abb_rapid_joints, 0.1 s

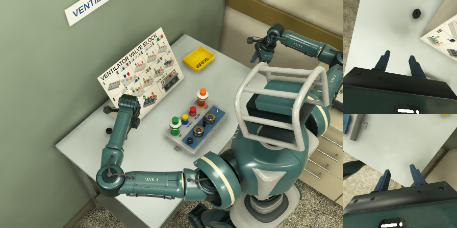R joints 100 80 -98 100 -79 80 -40, 439 -399 151, 13 21 -97, 86 -50 0, 53. L joints 96 57 -93 103 -94 90 -104, 479 292 151, 11 7 -99, 51 -86 -1, 52. Torso joints 408. Base. Camera -213 564 1299, 47 -33 -82, -59 -81 -1
T_ROB_R: MoveAbsJ [100.4,79.5,-98.2,100.4,-78.9,80.4,-39.6], vmax, fine, tool0;
T_ROB_R: g_MoveTo 53.5;
T_ROB_L: MoveAbsJ [95.8,57.1,-93.0,103.1,-93.7,89.8,-103.6], vmax, fine, tool0;
T_ROB_L: g_MoveTo 52.1;
Set_torso [407.6];
Set_base [0.0,0.0,0.0];

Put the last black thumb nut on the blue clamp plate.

T_ROB_R: MoveAbsJ [100.3,79.5,-98.3,100.3,-78.9,80.3,-39.7], vmax, fine, tool0;
T_ROB_L: MoveAbsJ [97.2,53.2,-92.5,90.8,-93.1,92.2,-102.8], vmax, fine, tool0;
Set_base [-0.1,0.0,0.0];
